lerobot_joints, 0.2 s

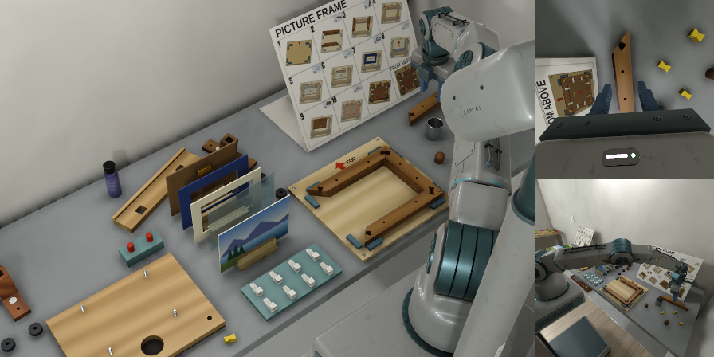R joints 51 74 26 46 -37 59 -123, 589 -502 52, 2 -17 -99, -99 -12 0, 43. Torso joints 515. Base. Camera -302 643 1224, 55 -40 -73, -58 -81 0
{"j1.pos": 51.0, "j2.pos": 73.9, "j3.pos": 26.0, "j4.pos": 45.9, "j5.pos": -36.8, "j6.pos": 59.1, "j7.pos": -123.3, "grip.pos": 39, "t1.pos": 515.0, "forward.pos": 0.0, "left.pos": 0.0, "turn_left.pos": 0.0}

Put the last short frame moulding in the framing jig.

{"j1.pos": 50.9, "j2.pos": 74.0, "j3.pos": 25.9, "j4.pos": 46.0, "j5.pos": -36.9, "j6.pos": 58.8, "j7.pos": -123.0, "grip.pos": 39, "t1.pos": 514.9, "forward.pos": -0.2, "left.pos": 0.0, "turn_left.pos": 0.0}
